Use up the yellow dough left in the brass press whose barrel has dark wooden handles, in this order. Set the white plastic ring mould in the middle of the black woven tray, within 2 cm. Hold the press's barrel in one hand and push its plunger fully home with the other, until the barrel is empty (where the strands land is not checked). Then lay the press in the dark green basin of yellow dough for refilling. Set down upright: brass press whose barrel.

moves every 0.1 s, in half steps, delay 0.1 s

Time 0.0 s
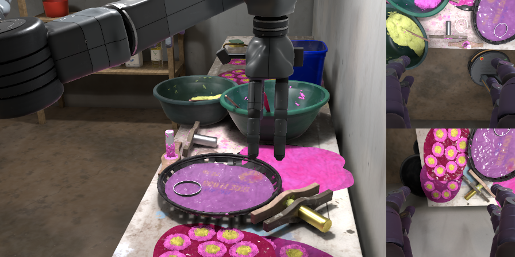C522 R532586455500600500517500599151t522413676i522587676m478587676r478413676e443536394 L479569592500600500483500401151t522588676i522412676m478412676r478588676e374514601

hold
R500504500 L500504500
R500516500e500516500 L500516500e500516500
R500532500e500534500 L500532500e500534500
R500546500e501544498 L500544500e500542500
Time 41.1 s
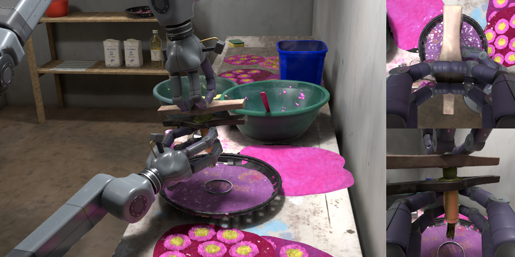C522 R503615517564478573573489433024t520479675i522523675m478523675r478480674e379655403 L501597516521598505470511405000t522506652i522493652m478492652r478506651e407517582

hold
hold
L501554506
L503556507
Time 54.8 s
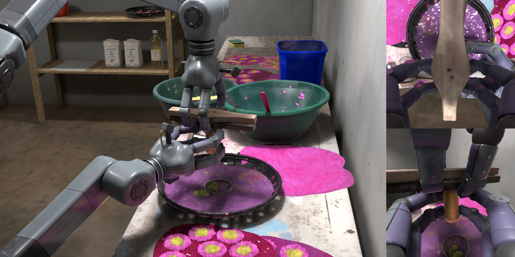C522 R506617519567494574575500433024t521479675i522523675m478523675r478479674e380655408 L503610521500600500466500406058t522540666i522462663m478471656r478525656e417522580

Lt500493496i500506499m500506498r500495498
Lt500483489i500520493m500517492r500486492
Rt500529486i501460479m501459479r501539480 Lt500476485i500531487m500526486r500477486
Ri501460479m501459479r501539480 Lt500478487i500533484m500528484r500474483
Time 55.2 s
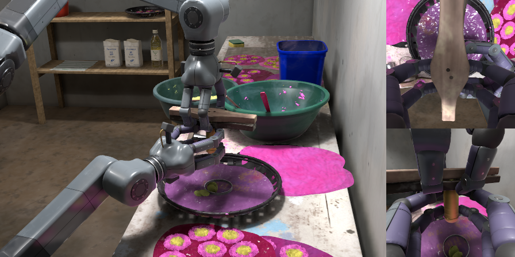C522 R506617519567494574574500433024t521479675i522523675m478523675r478480674e380655409 L503610521500600500466500406050t522534662i522464662m478472655r478523656e417522580

Ri501460479m501459479r501539480 Lt500480489i500533485m500528485r500474484
Ri501460479m501459479r501538480 Lt500481490i500532486
Ri501460479m501459479r501538480 Lt500481491
Ri501460479m501459479r501539480
Ri501460479m501459479r501539480
Ri501460479m501459479r501539480
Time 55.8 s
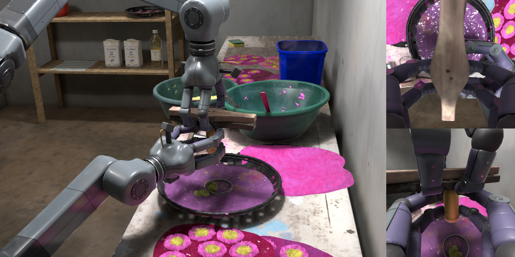C522 R506617519567494574575500433025t521479675i522523675m478524675r478479674e380655408 L503610521500600500466500406049t522534661i522465662m478472655r478523655e417522579

Rt501522490i501468485m501468485r501530486
Rt500508497i500489496m500488496r500511496
Rt500499500i500501500m500501500r500499500
Rt500498500i500502500m500502500r500498500
Rt500497500i500503500m500502500r500497500
Rt500496500i500503500m500502500r500496500
Rt501489500i500509500m500508500r500491501
Rt501488500m500509500r500491501
Rt501489500i500505500m500506500 Lt500481492m500528484r500473483
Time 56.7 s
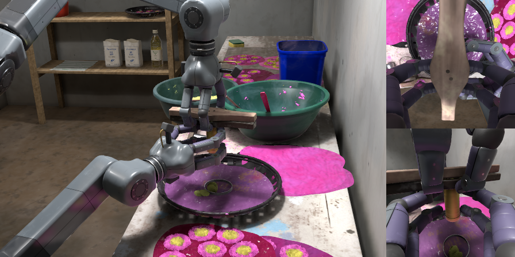C522 R506617519567494574575500433041t521470675i522530675m478530676r478472675e380655409 L503610521500600500466500406049t522533660i522465661m478472655r478523655e417522580

Rt501493501r500496501
Rm500499501
Rt501498501m500499500
Rt501500500
Rt501502500
hold
Rt500503500 L500496500
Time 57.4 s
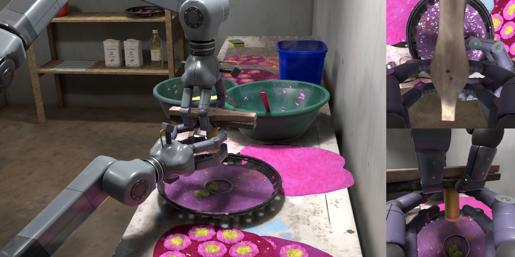C522 R506617519567494574575500433052t523462676i522534675m478534676r478467676e380655409 L503610521500600500466500406049t522534661i522465662m478472655r478523655e417522580

Rt500503500 L500478500
R498500496t499503500 L500456500t500482493
R486504485 L499430502
R472506470 L498414510500496500500
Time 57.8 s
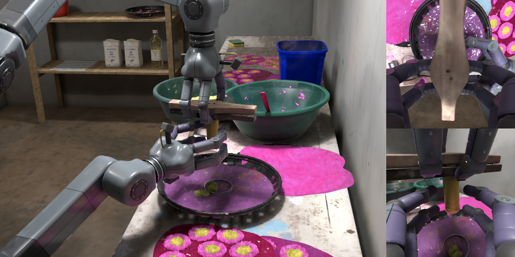C522 R505617518567494574575500433049t522466676i522534675m478534676r478467676e380655408 L503603521500600500466500406049t522534661i522465662m478472655r478523655e416521580

R461506458 L492424539500484500500
R455506449 L488448570500474500500
R449500444 L486474593500468500500
R444492441 L488492601502464501500
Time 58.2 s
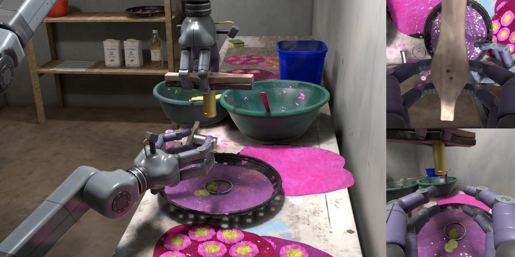C522 R496618508567494574574500433048t522466676i522534675m478534676r478467676e372657400 L501589532501600499480500402049t522534661i522465662m478472655r478523655e409520583

R439484433 L485500602502464501500
R437476429e446492428 L486500600502464501500
R438474432e448486427 L485500602502464501500
R443478438e448484434 L484500603502464501500
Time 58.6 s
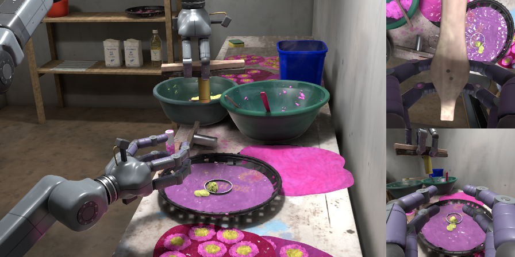C522 R483614493567494574574500433048t522466676i522534675m478534676r478467676e359657386 L498589555500600499508499400049t522534661i522465662m478472655r478523655e399527592

R457482453e460484450 L485500602502462501500t500482493m500528483r500473482
R471486468e472488466 L487500603502462501500
R485494482e485494482 L487500603503464502500
Re495498494 L485500602503464502500
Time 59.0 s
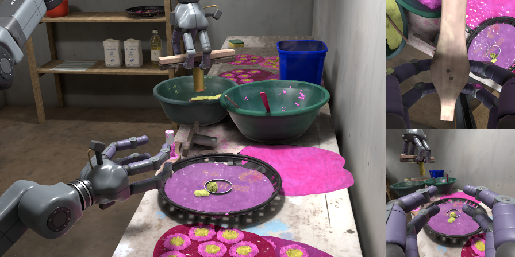C522 R474611484567495574575500433048t522466676i522534675m478534676r478467676e350653374 L495589578500600498536498407049t522534661i522465662m478472655r478523655e391534597

R500500500 L485498605503464500500
L485498605503464500500
L485498602502462501500
L486500600502462501500
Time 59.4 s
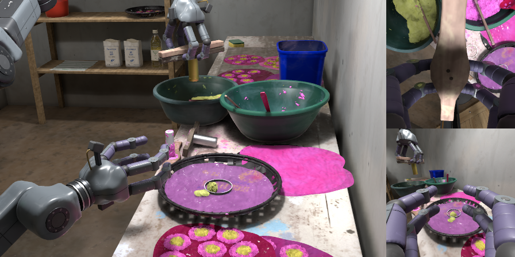C522 R474611484567494574575500433048t522466676i522534675m478534676r478467676e350653373 L491589601500600499560499420049t522534661i522465662m478472655r478523655e386535599

L486500600503464500500
L483498601503464500500
L483498601502464501500
L486498600502464501500
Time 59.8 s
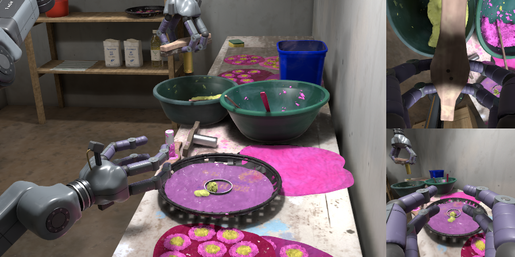C522 R474611484567494574575500433048t522466676i522534675m478534676r478467676e350653373 L488589624500600499581499441049t522534661i522465662m478472655r478523655e385535599

L487500598502464501500
L487502598503466500500t500482494m500528482
L487516591503468500500
L489536575503472500500
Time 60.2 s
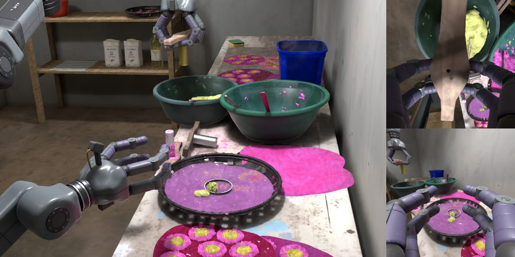C522 R474611484567494574575500433048t522466676i522534675m478534676r478467676e350653373 L485590646500600499594499465049t522534662i522465662m478472655r478523655e390537599

L495560545504484501500
L499574519504494501500
L500564503
L501544498500500500500
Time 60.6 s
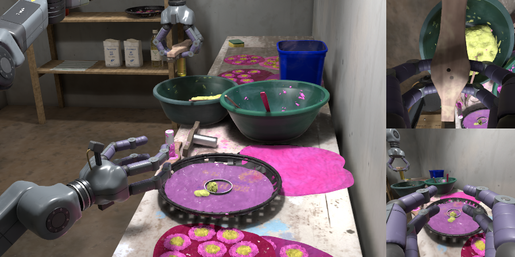C522 R474611484567494574575500433048t522466676i522534675m478534676r478467676e350653373 L483604655500600500597500476049t522534662i522465662m478472655r478523655e393543601

L500522497
hold
hold
hold
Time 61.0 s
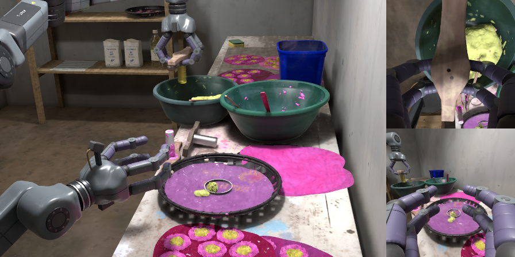C522 R474611484567494574575500433048t522466676i522534675m478534676r478467676e350653373 L483608655500600499597500476049t522534662i522465662m478472655r478523655e392545601

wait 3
R500500497
Lr500472481
hold
R500500500
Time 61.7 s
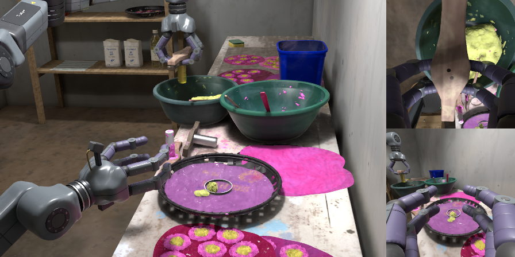C522 R474611483567494574575500433048t522466676i522534675m478534676r478467676e350653373 L483608655500600500597500476049t522534662i522465662m478472655r478523655e392545601

L500500500
L500516500
L500534500
L502550501
L502558501
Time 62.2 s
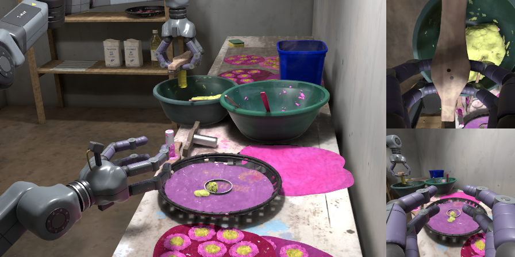C522 R474611483567494574575500433048t522466676i522534675m478534676r478467676e350653373 L484614655500600499597500476049t522534662i522465662m478472655r478523655e392547602

L502560501
L502558501
L500552500
L500544497
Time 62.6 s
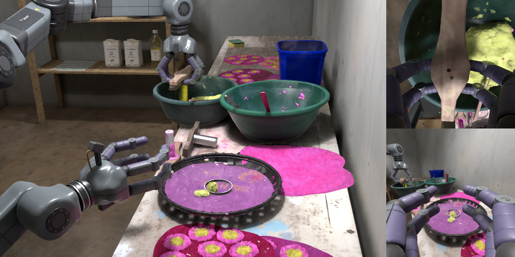C522 R474611483567494574575500433048t522466676i522534675m478534676r478467676e350653373 L484628655500600499597500476049t522534662i522465662m478472655r478523655e392551603

L500538500
L500534500
L500526500
L498520499
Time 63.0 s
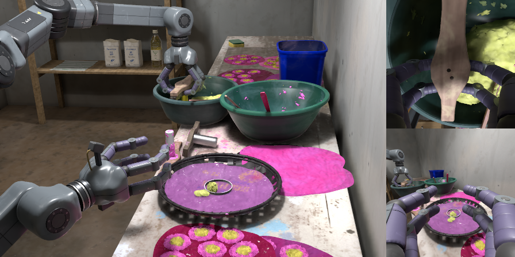C522 R474611483567494574575500433048t522466676i522534675m478534676r478467676e350653373 L484636655500600499597500476049t522534662i522465662m478472655r478523655e393555603

L498516499
L501512498
L500506500t501483494i499531486m499528483
hold
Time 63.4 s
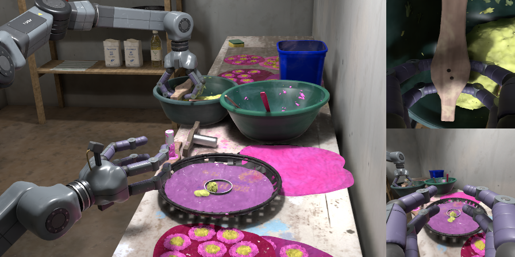C522 R474611483567494574575500433048t522466676i522534675m478534676r478467676e350653373 L484640655500600500597500476049t522534662i522466661m478472655r478523655e393556603

hold
L500506500t500491497i500517494m500516492r500484491
Lt499500500i500501500m500501500r500499500
Lt499501501i500499503m500499500r500501500
Lt499503505i500498506m500497500r500503500
Lt500503506i500498508m500496500r500504500
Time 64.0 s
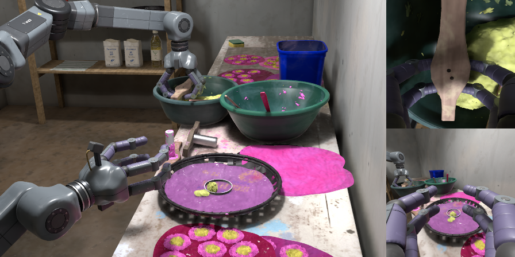C522 R474611483567494574575500433048t522466676i522534675m478534676r478467676e350653373 L484640655500600500597500476053t522536662i522464662m478472655r478524655e393556603

Lt500509511i500497510m500488513r500512505
Lt500510512i500491510m500485520r500519519
Lt500507507i500493506m500489517r500516518
Lt501506502i500498501m500495508
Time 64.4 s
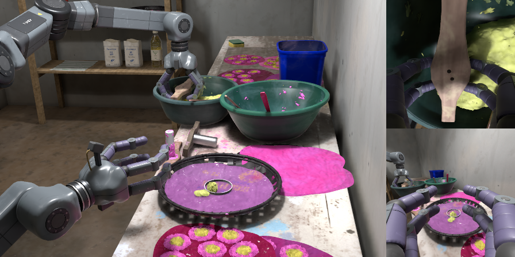C522 R474611483567494574575500433048t522466676i522534675m478534676r478467676e350653373 L484640655500600500597500476059t522538671i522460672m478464662r478531658e393555603

Lt501501496r500506505
L503512500t500532501i500501498r500506502
Lt500526502r500506502
Lt500515503
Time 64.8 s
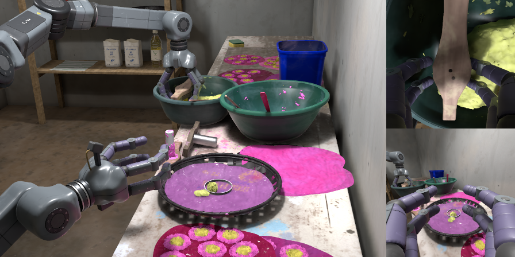C522 R474611483567494574575500433048t522466676i522534675m478534676r478467676e350653373 L483639656501600500597499476066t522541673i522456675m478455674r478539673e393555603

Lt500499500
R503502502 Lt500497500
Lt500499500i500504499m500504499r500499499
Lt500490499i500520493m500521493r500484493
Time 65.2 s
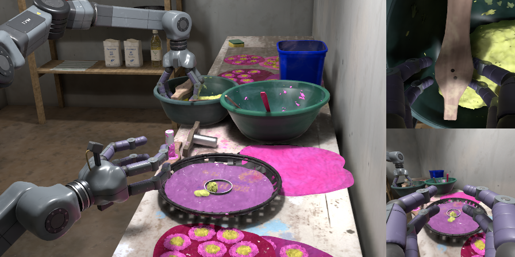C522 R474611483567494574574500433048t522466676i522534675m478534676r478467676e350653373 L483639656501600500597499476069t522544675i522456674m478455674r478541674e393555603

L502512497t500484497i500529489m500529489r500476490
R502500501 Lt500492499i500517492m500517492r500485493
Lt500500501i500501497m500499498r500500498
L498502499t500509502i500488500m500484502r500514501
